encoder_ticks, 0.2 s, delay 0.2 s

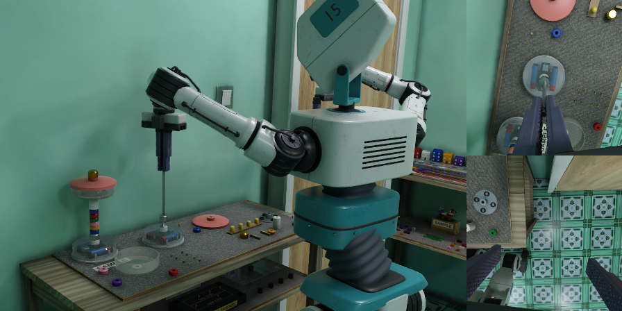R joints 121 59 -92 98 -70 111 -137, 420 -320 317, 0 0 -100, 0 -100 0, 128. L joints 132 46 -128 87 -62 87 150, 494 316 247, 0 0 -100, -87 -50 0, 7. Torso joints 364. Base. Camera -855 1059 621, 78 -58 -21, -59 -81 3
3424,2714,998,3161,1253,3313,487,128,3549,2570,595,3034,1343,3043,3758,7,364,0,0,2048

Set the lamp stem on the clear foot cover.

3424,2714,998,3161,1253,3313,487,128,3545,2576,593,3042,1338,3036,3761,0,364,0,0,2048
